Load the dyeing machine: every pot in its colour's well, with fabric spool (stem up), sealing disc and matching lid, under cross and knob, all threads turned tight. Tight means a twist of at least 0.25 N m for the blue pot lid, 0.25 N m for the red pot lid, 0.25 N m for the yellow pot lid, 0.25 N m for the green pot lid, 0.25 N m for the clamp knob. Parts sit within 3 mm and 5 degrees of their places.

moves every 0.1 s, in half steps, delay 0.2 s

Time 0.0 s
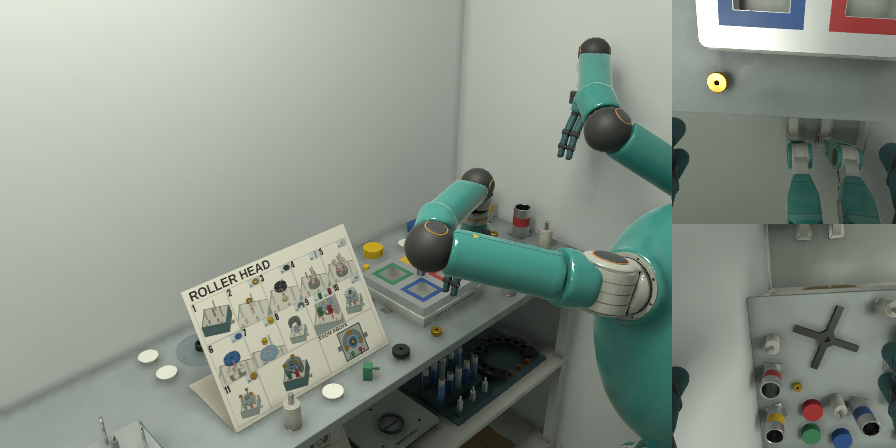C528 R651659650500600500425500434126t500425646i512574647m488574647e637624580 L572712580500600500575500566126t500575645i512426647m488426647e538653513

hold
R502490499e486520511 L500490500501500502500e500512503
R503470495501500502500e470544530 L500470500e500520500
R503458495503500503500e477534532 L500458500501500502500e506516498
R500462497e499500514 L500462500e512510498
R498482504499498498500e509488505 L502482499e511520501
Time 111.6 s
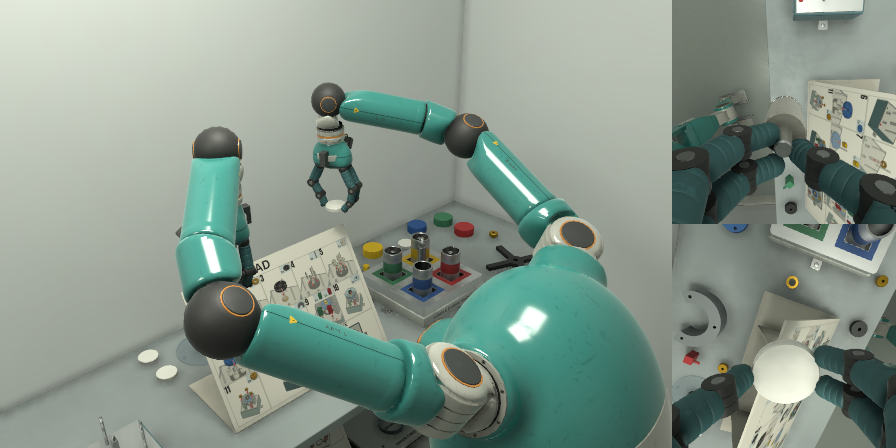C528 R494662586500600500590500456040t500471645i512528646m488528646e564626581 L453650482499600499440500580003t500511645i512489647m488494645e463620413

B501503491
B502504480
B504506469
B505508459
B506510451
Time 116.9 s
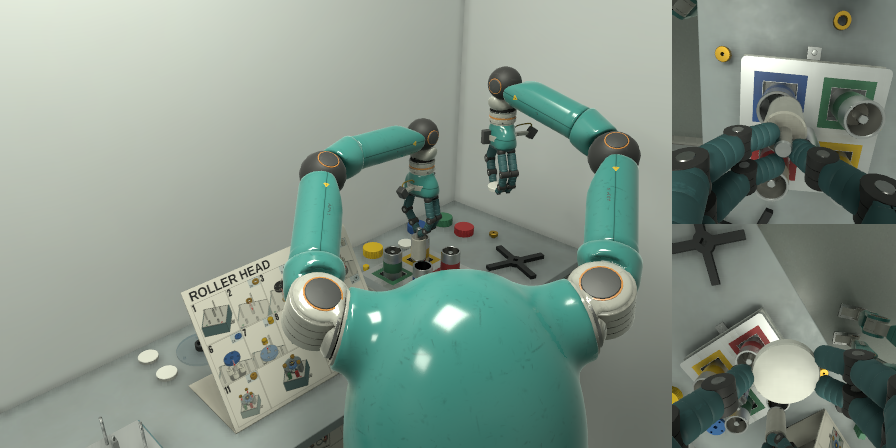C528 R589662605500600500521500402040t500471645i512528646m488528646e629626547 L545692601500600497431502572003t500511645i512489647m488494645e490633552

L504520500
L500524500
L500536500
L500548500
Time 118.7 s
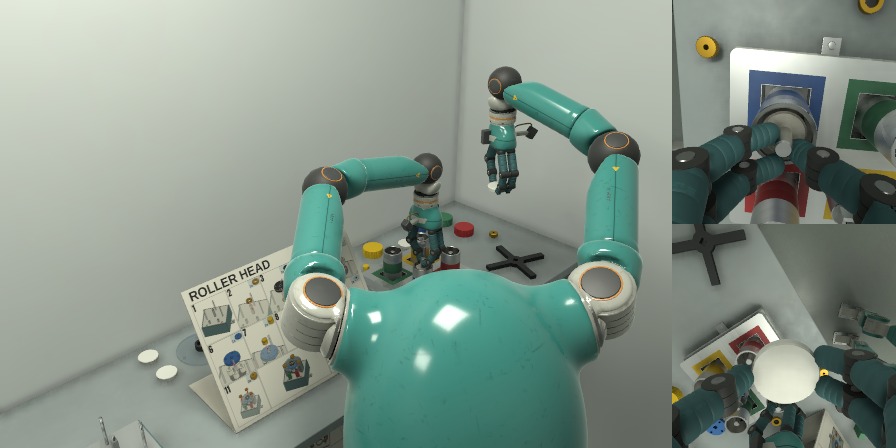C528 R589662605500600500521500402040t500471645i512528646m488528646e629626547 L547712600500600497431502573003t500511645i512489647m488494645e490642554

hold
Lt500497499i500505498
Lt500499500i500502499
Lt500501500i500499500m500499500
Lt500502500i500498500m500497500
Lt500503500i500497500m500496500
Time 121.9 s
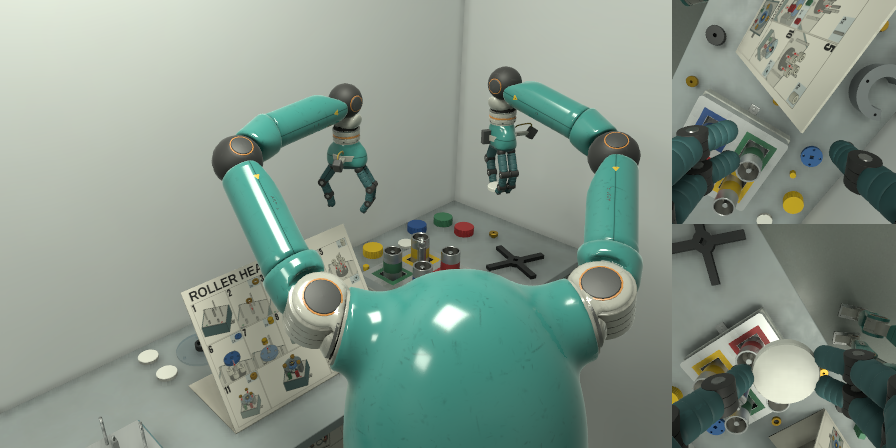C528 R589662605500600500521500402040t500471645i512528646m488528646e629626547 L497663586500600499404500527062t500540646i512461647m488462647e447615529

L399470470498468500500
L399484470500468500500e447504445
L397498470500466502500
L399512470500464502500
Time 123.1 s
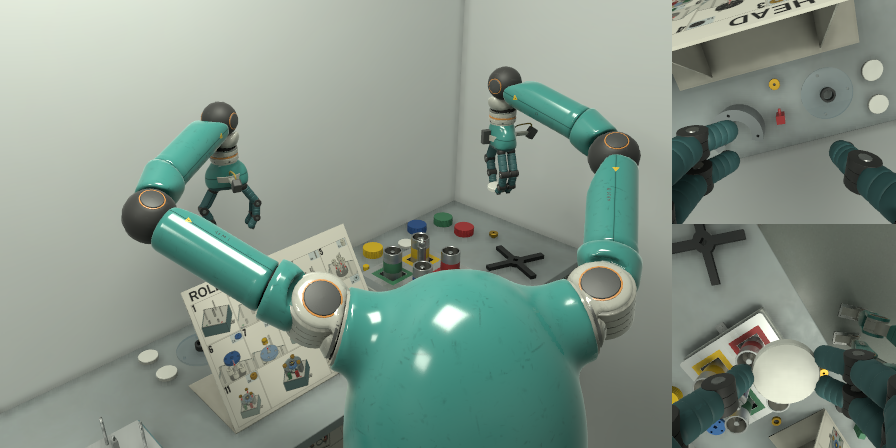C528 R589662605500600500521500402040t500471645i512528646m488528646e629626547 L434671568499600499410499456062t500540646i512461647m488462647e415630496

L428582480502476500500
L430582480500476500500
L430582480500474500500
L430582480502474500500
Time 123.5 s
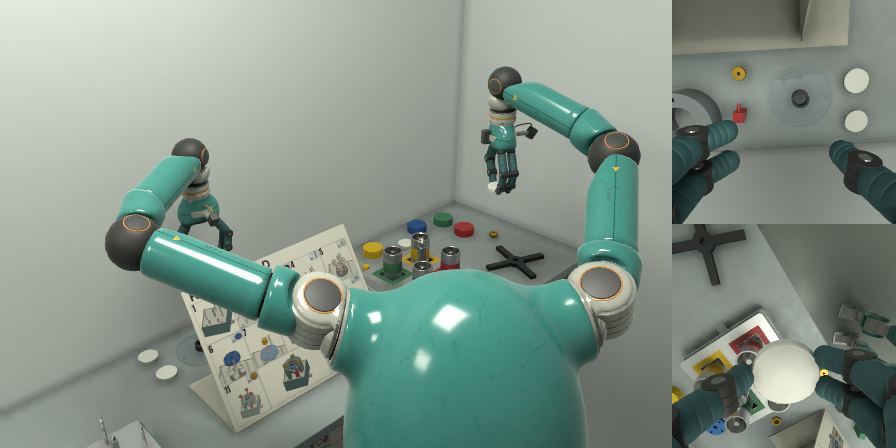C528 R589662605500600500521500402040t500471645i512528646m488528646e629626547 L418689563500600499420500439062t500540646i512461647m488462647e411636488

L430580480502476502500
L428582478500476502500
L430582480500476500500
L432582481502474500500
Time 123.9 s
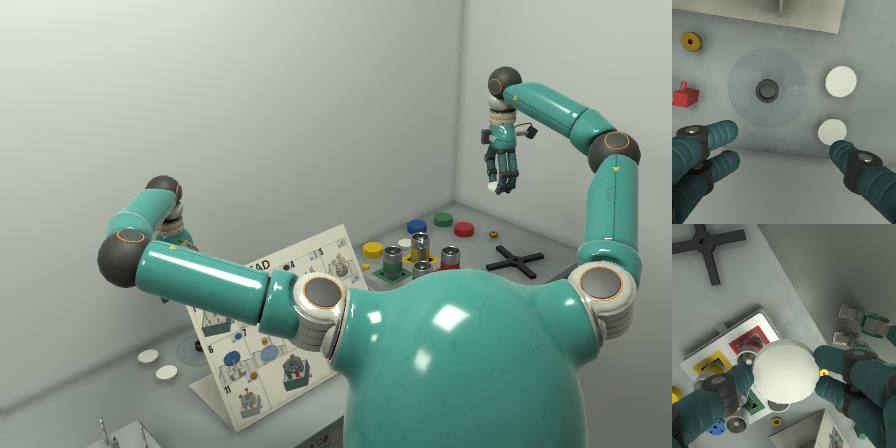C528 R589662605500600500521500402040t500471645i512528646m488528646e629626547 L403707559500600500433500425062t500540646i512461647m488462647e410640484

L436584483502476500500
L444586485500480500500
L462574489500488502500
L482556496502494502500
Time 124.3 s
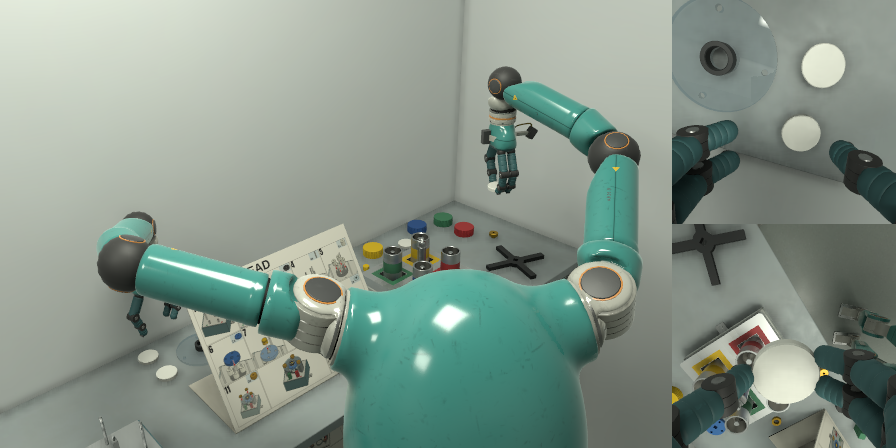C528 R589662605500600500521500402040t500471645i512528646m488528646e629626547 L389725555500600500448500415062t500540646i512461647m488462647e409642488

L494530498
L500510498
hold
hold
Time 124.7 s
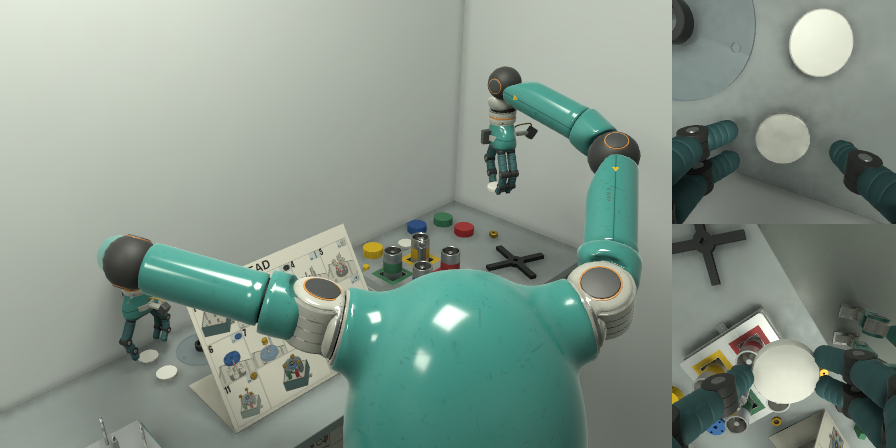C528 R589662605500600500521500402040t500471645i512528646m488528646e629626547 L385735554500600500452500412062t500540646i512461647m488462647e409644490

L494516506
L488534508498500498500t500496500i500504500m500504500
L490540506t500488500i500512500m500512500
L496534504t500488500i500512500
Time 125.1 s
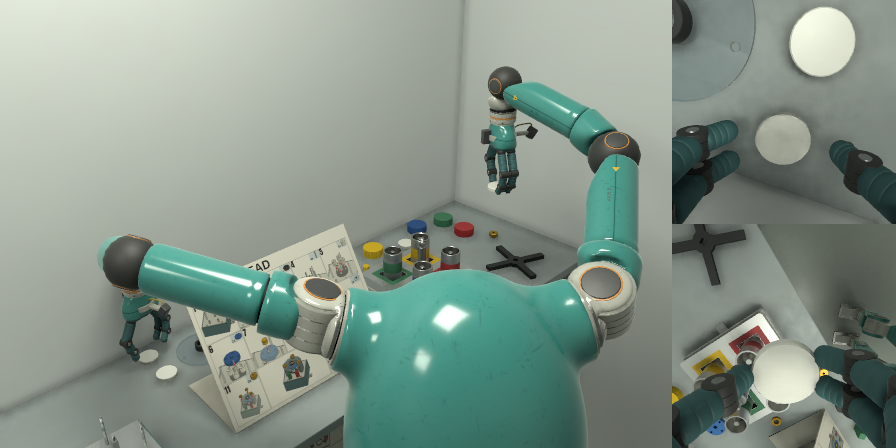C528 R589662605500600500521500402040t500471645i512528646m488528646e629626547 L384738554500600500452500412062t500540646i512461647m488462647e410645494

L498520502t500496499i500503499m500503499
Lt500488497i500510498m500510498
L500506498t500482495i500513497m500514497
Lt500480494i500516496m500517496
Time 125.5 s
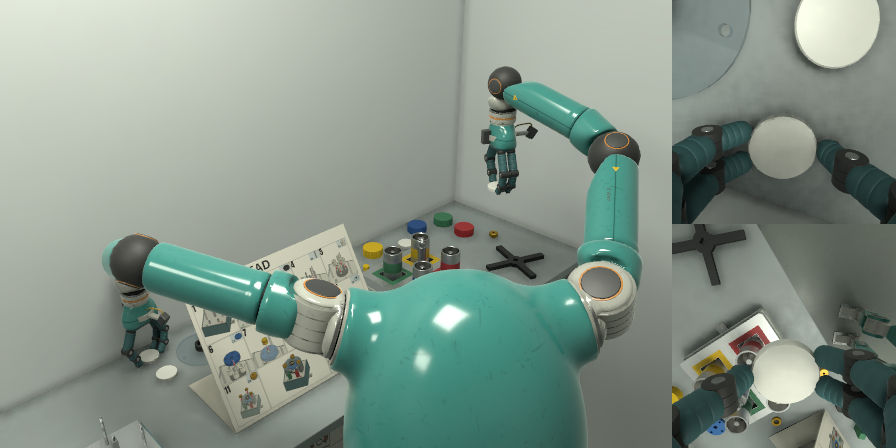C528 R589662605500600500521500402040t500471645i512528646m488528646e629626547 L383743555500600500452500412043t500530645i512470646m488470646e410647496

hold
Lt500483495i500514497m500514497
Lt500485496i500512497m500513497
Lt500486496m500512497
L500500498t500487497i500511498m500511498
L500482498
L500456498i500510498
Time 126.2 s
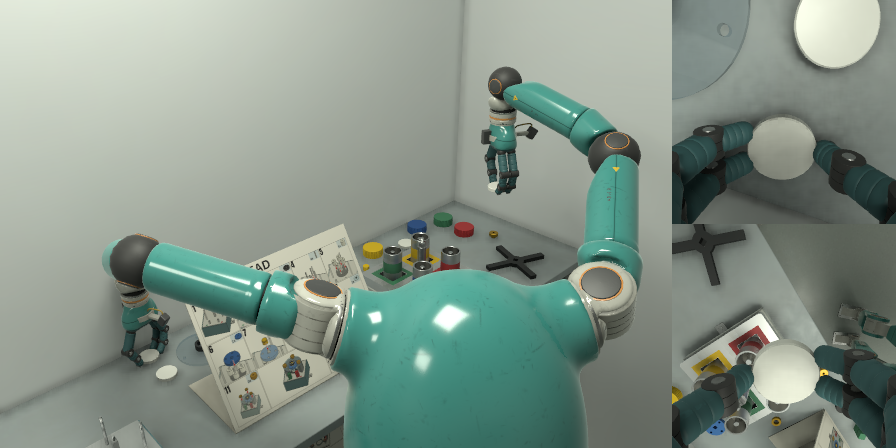C528 R589662605500600500521500402040t500471645i512528646m488528646e629626547 L383743555500600500452500412039t500528645i512472646m488472646e410647496

L500426500t500487497
Ri500493499m500490497 L500406498t500488497i500509498m500510498
L500396500t500489497m500509498
L500394500i500508498
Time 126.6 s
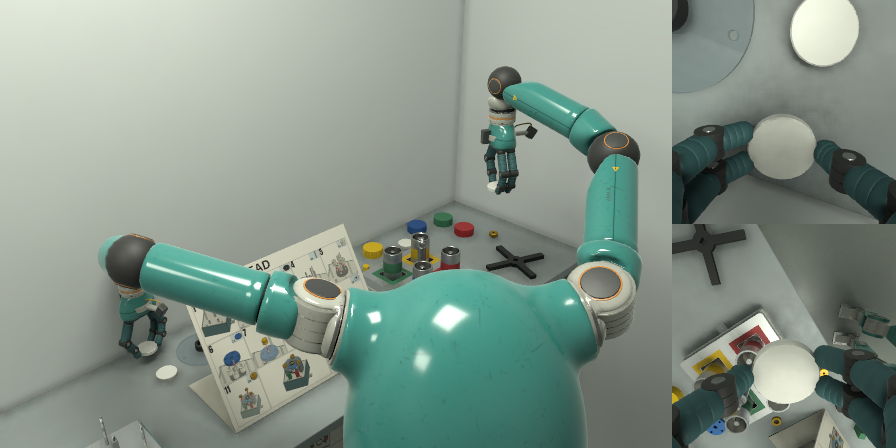C528 R589662605500600500521500402040t500471645i512528646m488528646e629626547 L383732555500600500452500412039t500528645i512472646m488473646e409643490

L500392500
L500392500t500490497
L502392500m500508498
L508394502
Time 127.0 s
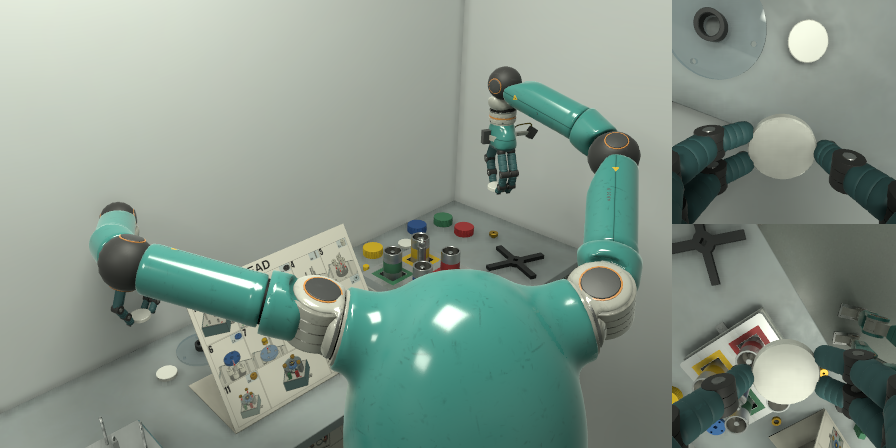C528 R589662605500600500521500402040t500471645i512528647m488528646e629626547 L383708555500600500452500412039t500529645i512472646m488472646e409640485

L520396504500504500500
L534400509500508500500t500489497m500509498
L552410515498512500500e512478518
L570422522498516500500
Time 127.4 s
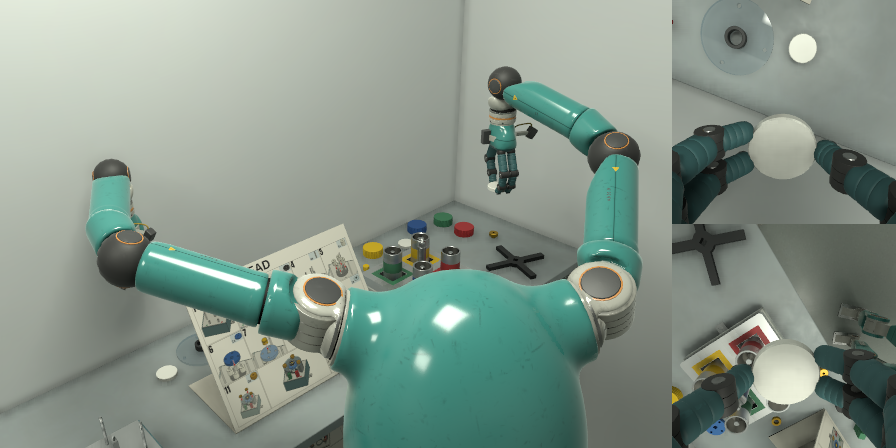C528 R589662605500600500521500402040t500471645i512528647m488528646e629626547 L386685556500600500450501413039t500529645i512472646m488472646e410638485

L584436524500518500500
L592454524498520500500
L597466528498522500500
L601476530500522500500
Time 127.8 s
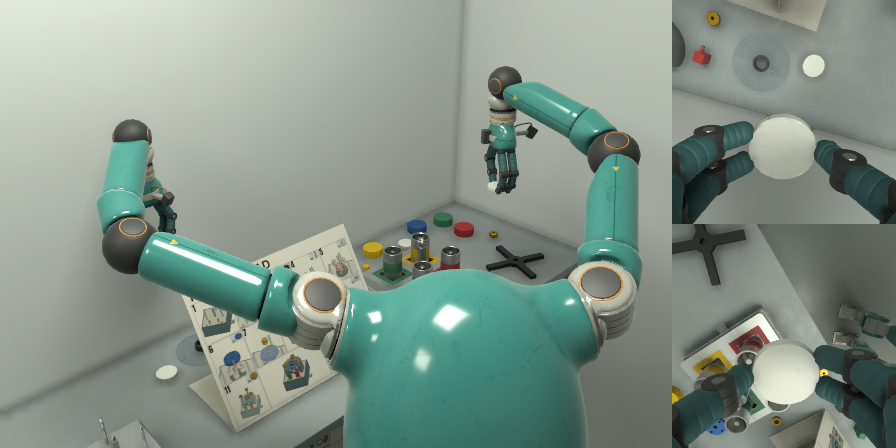C528 R589662605500600500521500402040t500471645i512528647m488528646e629626547 L402669560500600500440500420039t500529645i512472646m488473646e412633490

L603484528500522498500
L605490528500522498500e519476532
L605496530500522500500
L605496530500524500500
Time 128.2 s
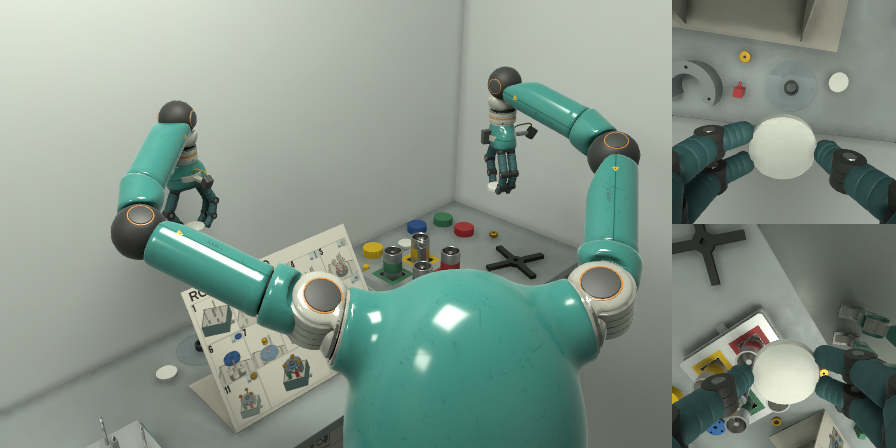C528 R589662605500600500521500402040t500471645i512528647m488528646e629626547 L424664566500600500428500431039t500529645i512472646m488473646e416629497

L603500528500524498500
L603500528500522498500
L603500530500522498500
L605500530500522498500e543478555
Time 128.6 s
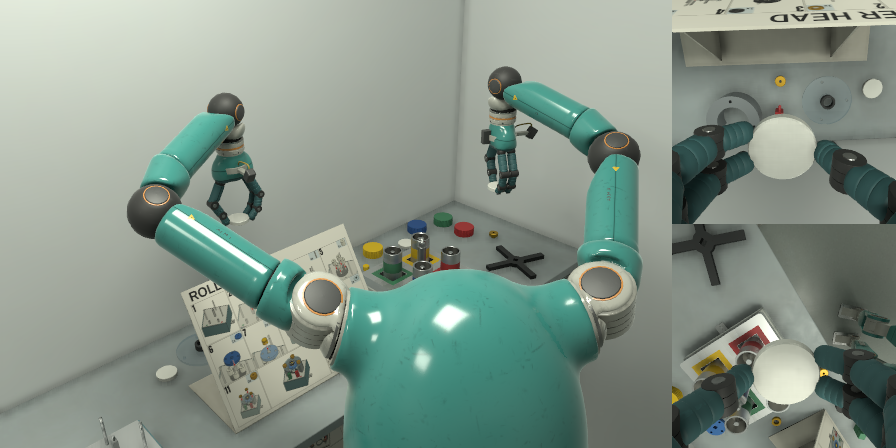C528 R589662605500600500521500402040t500471645i512528647m488528646e629626547 L447664572500600500417499445039t500529645i512472646m488473646e422625507

L605500530500522500500e549474551
L605498528500524500500
L603500528500524498500
L605498530500522498500
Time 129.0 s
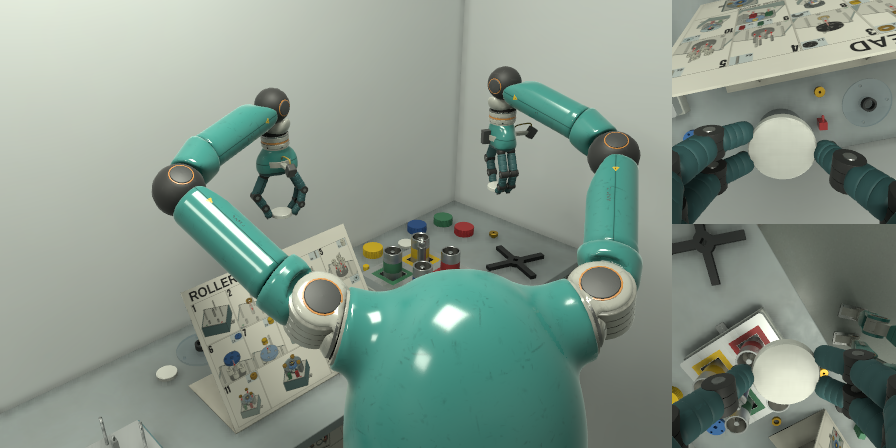C528 R589662605500600500521500402040t500471645i512528647m488528646e629626547 L470664579499600499408499460039t500529645i512472646m488473646e432620519

L605500530500522500500
L605500530500524500500
L605502528500524498500
L603506528502524498500
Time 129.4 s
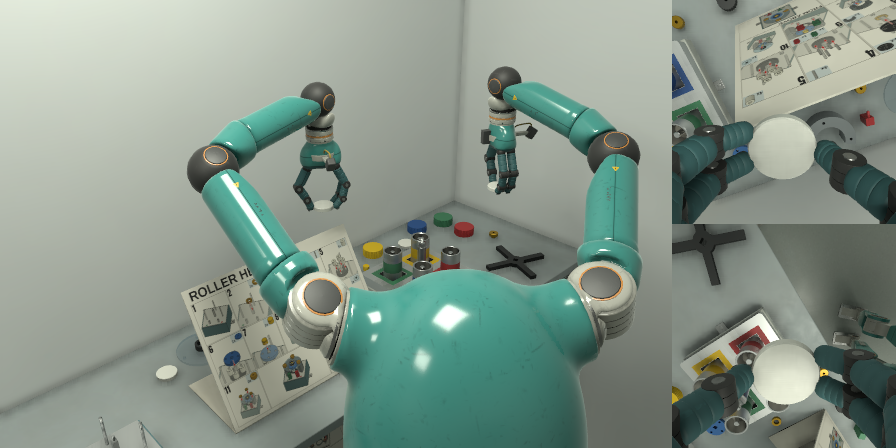C528 R589662605500600500521500402040t500471645i512528647m488528646e629626547 L493664585499600499403499476039t500529645i512472646m488473646e447618531

L601514528502526498500
L601522528500528498500
L599536528500530500500
L593548528502530500500
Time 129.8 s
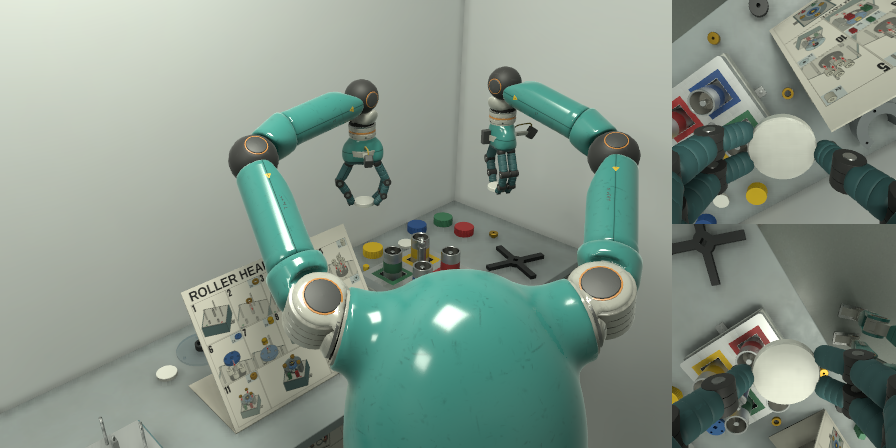C528 R589662605500600500521500402040t500471645i512528647m488528646e629626547 L516666591500600499400500496039t500529645i512472646m488473646e465619541

L584560524502532498500
L574574522500534498500
L560586517500532500500
L546596515502532500500
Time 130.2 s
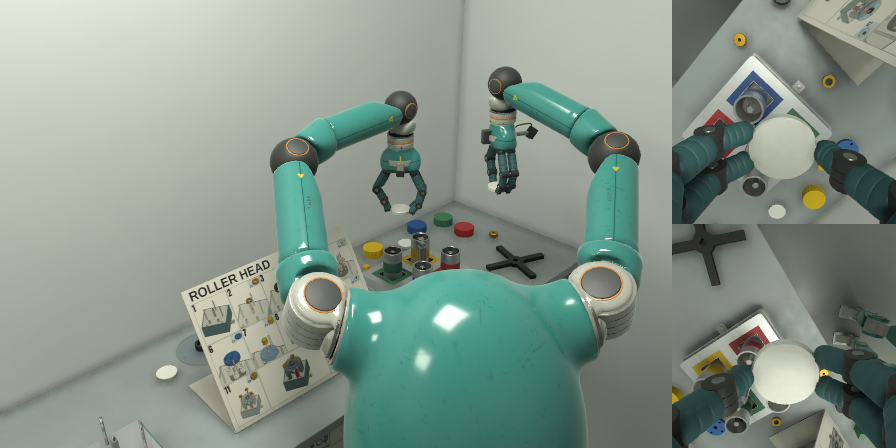C528 R589662605500600500521500402040t500471645i512528647m488528646e629626547 L536677597500600498402501519039t500529645i512472646m488473646e481627549

L532600511502530498500e520546518
L520598506500526498500
L510580502500520500500
L504554500502514500500
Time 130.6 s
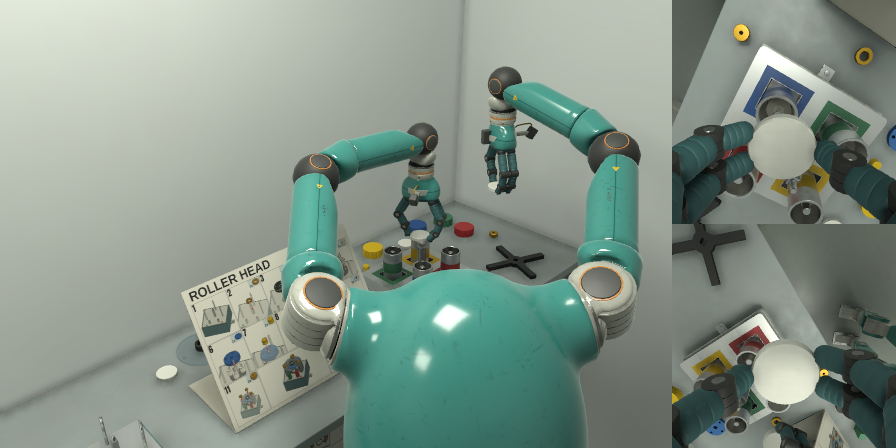C528 R589662605500600500521500402040t500471645i512528647m488528646e629626547 L545698600500600498409501542039t500529645i512472646m488473646e487638553

L502526500502508498500
L500510500
hold
hold
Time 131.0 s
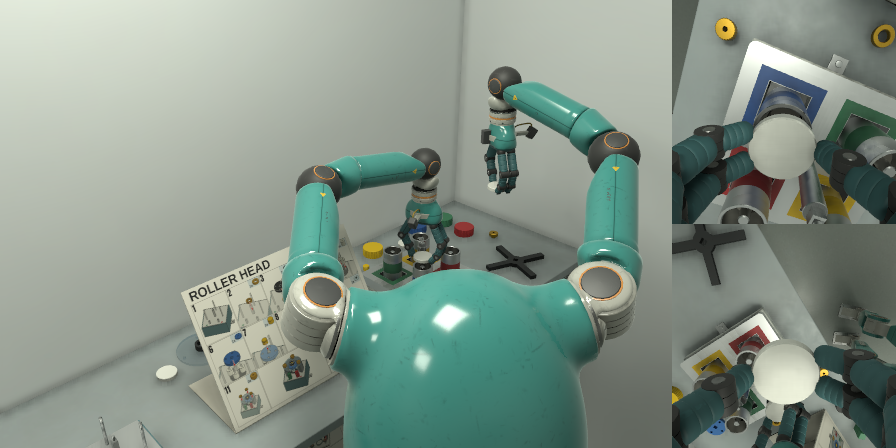C528 R589662605500600500521500402040t500471645i512528647m488528646e629626547 L546709600501600499413501550039t500529645i512472646m488473646e487642554

L500510498
L500520498
L500522498
L500518500
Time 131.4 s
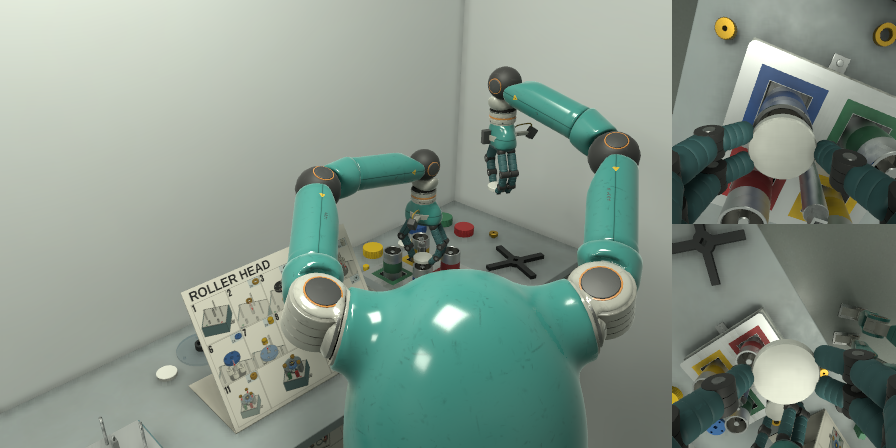C528 R589662605500600500521500402040t500471645i512528647m488528646e629626547 L546710599501600499413501550039t500529645i512472646m488473646e486643555

L500510500
hold
hold
L500492500
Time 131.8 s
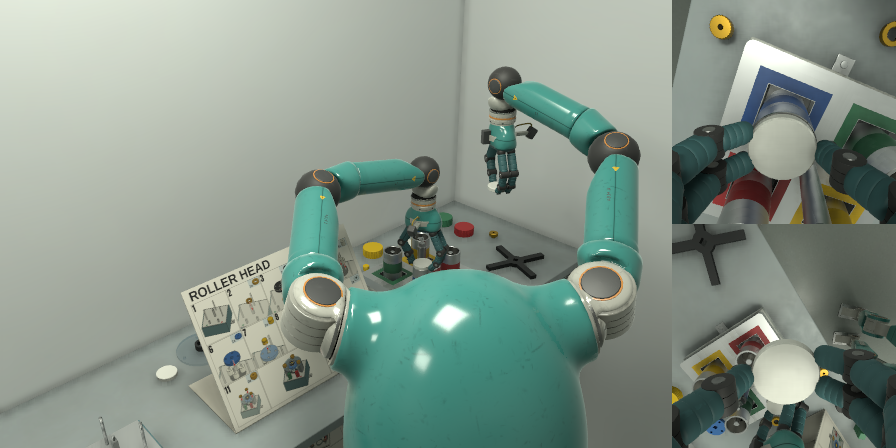C528 R589662605500600500521500402040t500471645i512528647m488528646e629626547 L546713599501600499413501550039t500529645i512472646m488473646e486644555

L500482500
L500478500
L500480500
L500488500
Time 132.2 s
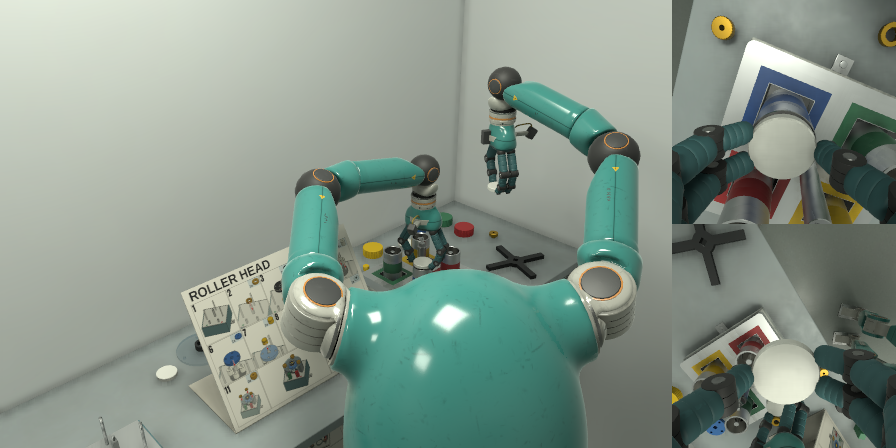C528 R589662605500600500521500402040t500471645i512528647m488528646e629626547 L546711599501600499413501550039t500529645i512472646m488472646e486642554

hold
hold
L500510500
L502520500
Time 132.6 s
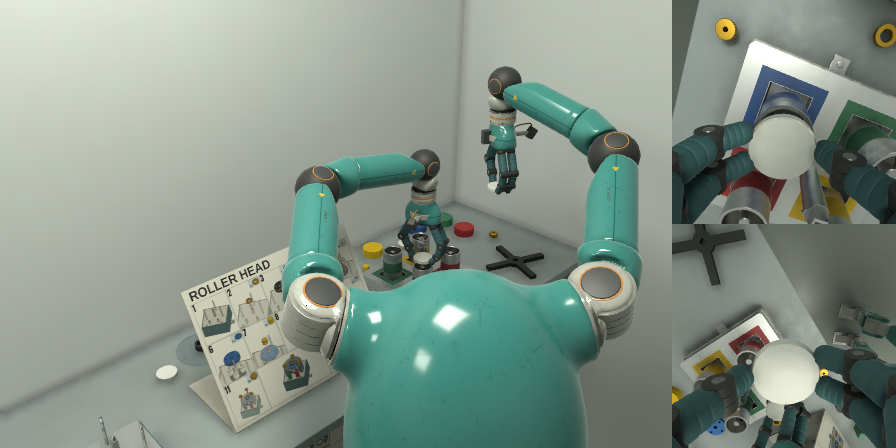C528 R589662605500600500521500402040t500471645i512528647m488528646e629626547 L546709599501600499413501550039t500529645i512472646m488473646e486642554

L502522500
L500516500
L498510500502500500500
hold
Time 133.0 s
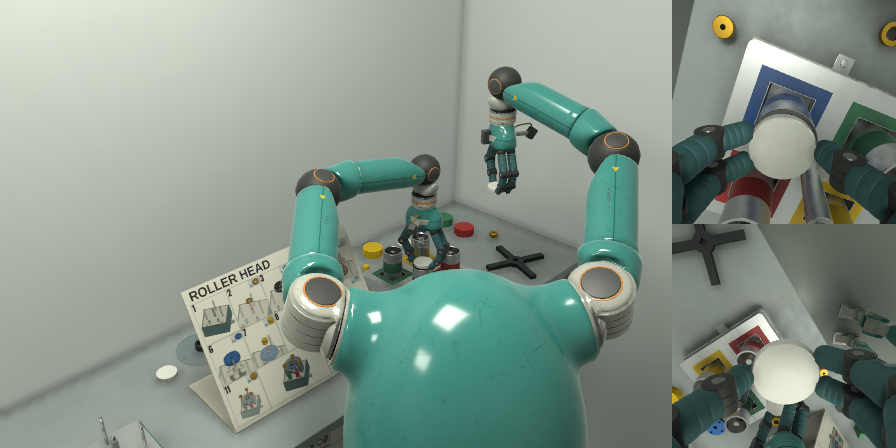C528 R589662605500600500521500402040t500471645i512528647m488528646e629626547 L546713599501600499413501550039t500529645i512472646m488473646e486644555

hold
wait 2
Lt500492498i500506499m500507498
L502500500500498500500t500497500i500502500m500503500
Lt500501500i500499500m500499500
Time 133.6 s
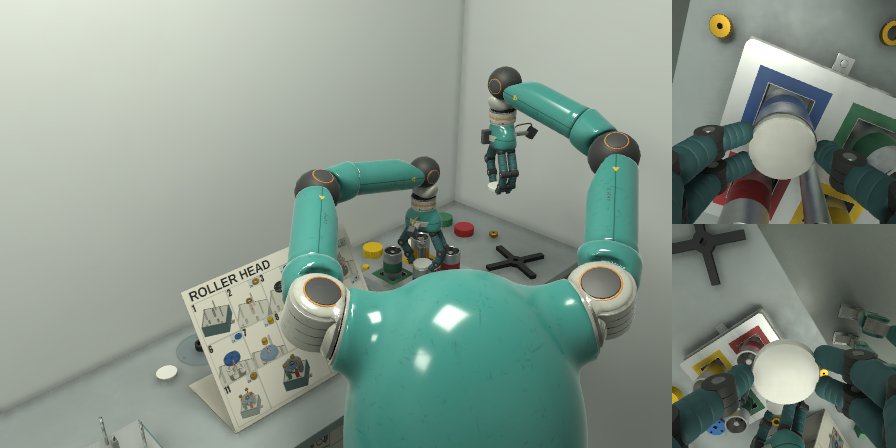C528 R589662605500600500521500402040t500471645i512528647m488528646e629626547 L546713599501600500413501550039t500529645i512472646m488473646e486644555

L500498500500500500500t500502500i500498500m500498500
L500480500t500503500i500496500m500496500
L500456500t500499500i500499500m500499500
L500426500500502500500t500504500i500495500m500495500
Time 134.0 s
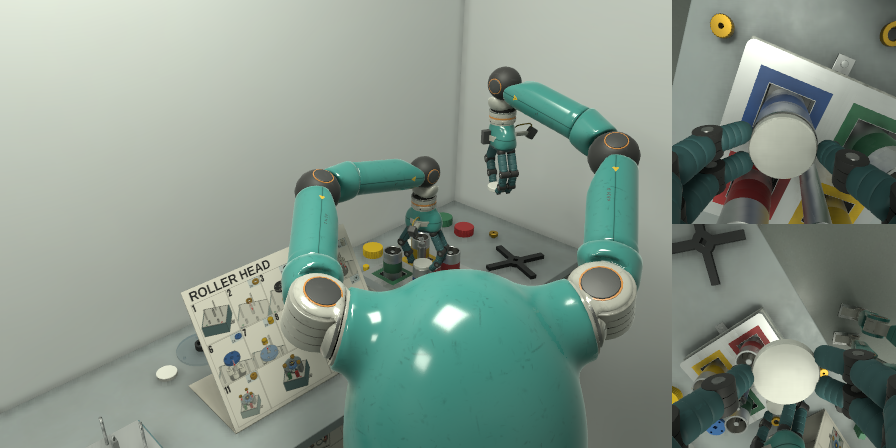C528 R589662605500600500521500402040t500471645i512528647m488528646e629626547 L546711599501600500413501549044t500531645i512470646m488470647e486643555

L500406498t500508500i500492500m500492500
L498394498500502500500m500492500
L490396496500502500500t500506500
L468406487
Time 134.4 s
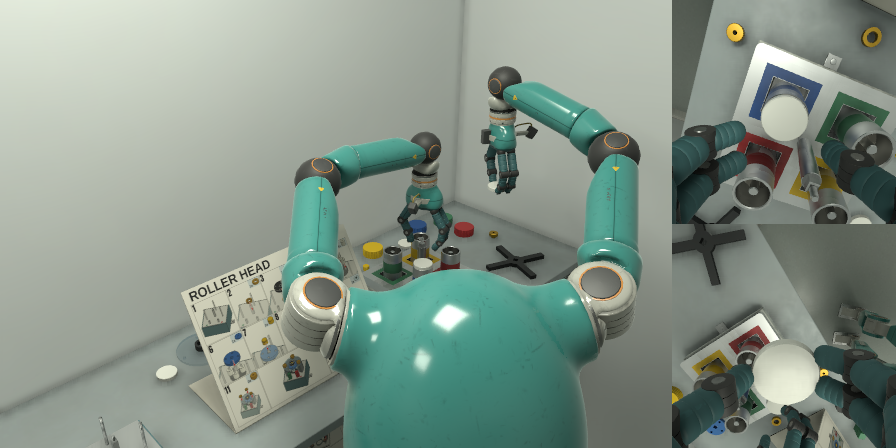C528 R589662605500600500521500402040t500471645i512528647m488528646e629626547 L546692599501600500414501550057t500537645i512463647m488464647e487634552

L444420477500502500500
L423440468500504500500m500499500
Rt500512497i500492498m500491498 L411458464
L405474462498502502500
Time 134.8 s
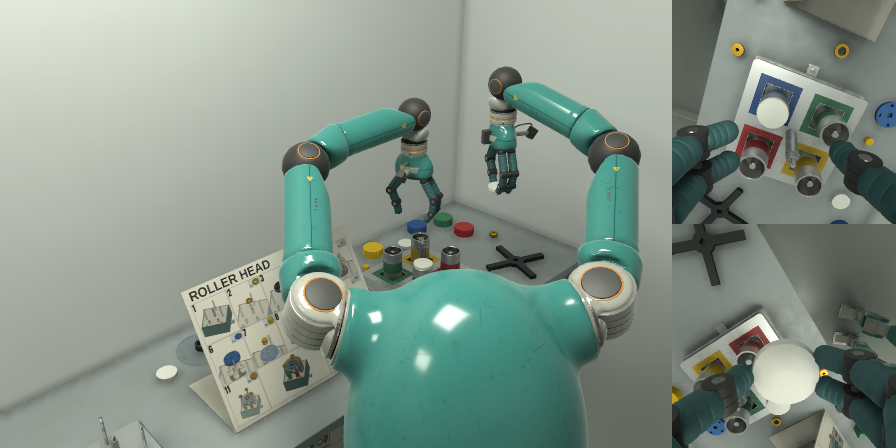C528 R589662605500600500521500402040t500471645i512528647m488528646e629626547 L535675595501600500415501552061t500540645i512461646m488462646e476625547

L403482460
L401488460498502500500
L401492460e411492450
L399496460500502502500
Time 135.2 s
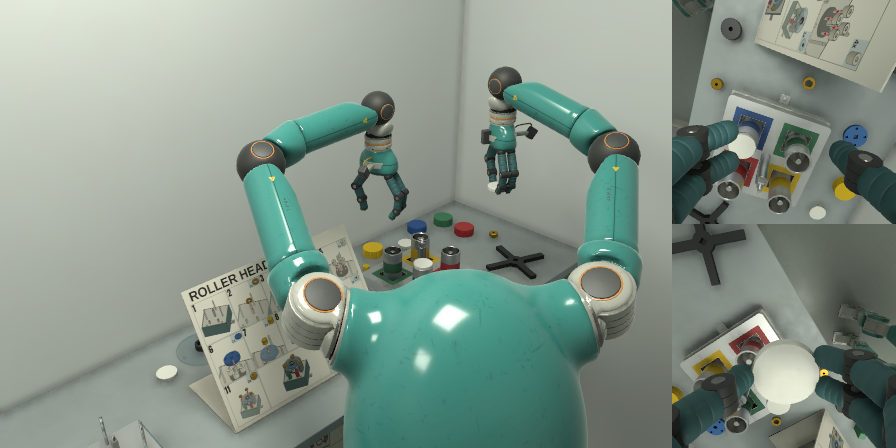C528 R589662605500600500521500402040t500471645i512528647m488528646e629626547 L514670586501600500415501553061t500540645i512461646m488461646e455622539

L399498458500502502500
L401500458
L401502460498502500500
L401502462
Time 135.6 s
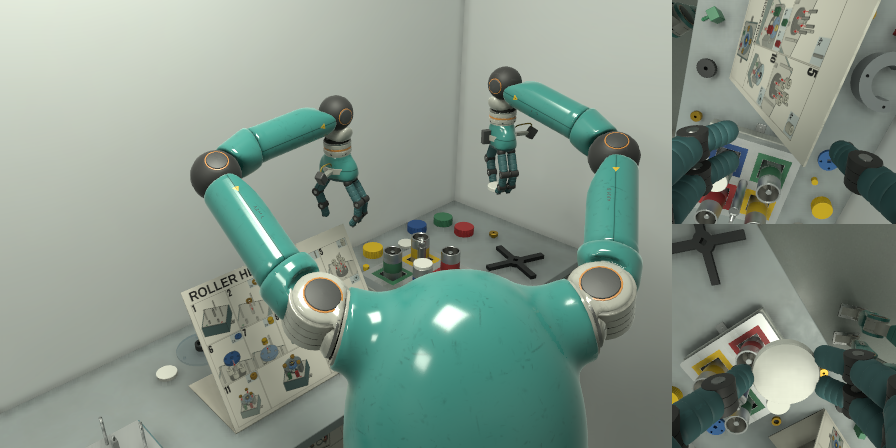C528 R589662605500600500521500402040t500471645i512528647m488528646e629626547 L492669577501600500416500554061t500540645i512461646m488461646e437623527

L401500460500502502500
L401500460500502502500
L401500460498502500500
L401500460498502500500
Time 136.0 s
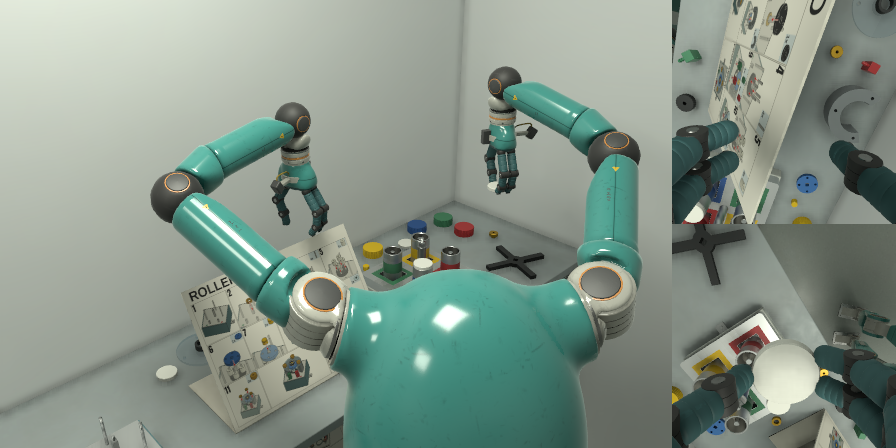C528 R589662605500600500521500402040t500471645i512528647m488528646e629626547 L470669569500600500417500556062t500540645i512461646m488461646e423627512

L401500460
L401500460500502502500
L401500460
L401502458500502500500
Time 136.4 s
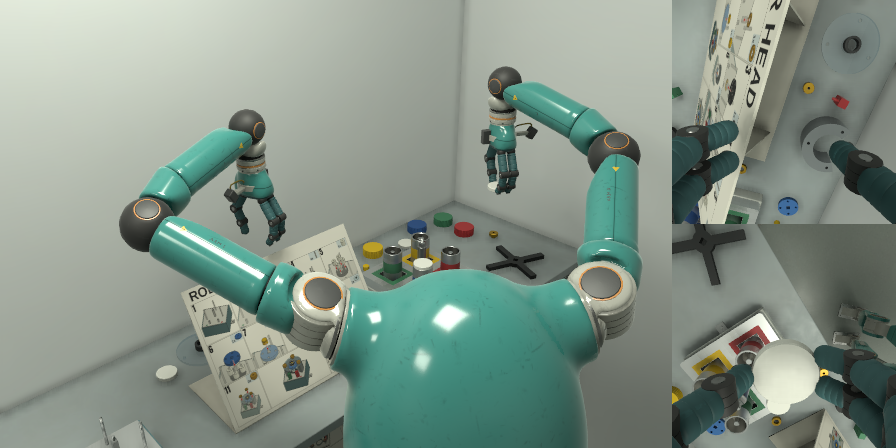C528 R589662605500600500521500402040t500471645i512528647m488528646e629626547 L448669560501600500418500557062t500540645i512461646m488461646e414632496

L401506460
L403512460500502502500
L403518460
L405526462500502502500
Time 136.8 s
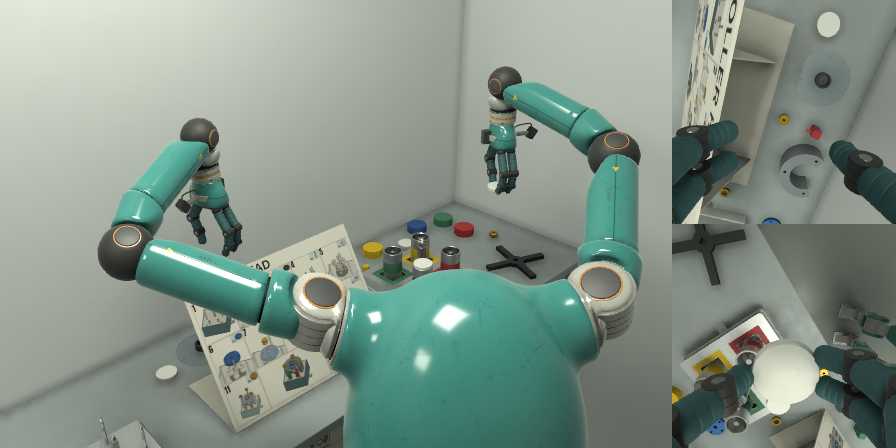C528 R589662605500600500521500402040t500471645i512528647m488528646e629626547 L426671551501600500419500558062t500540645i512461646m488461646e410636481

L407534464500502500500
L413548464498504500500e497518456
L423562468e497520462
L440580477500502502500
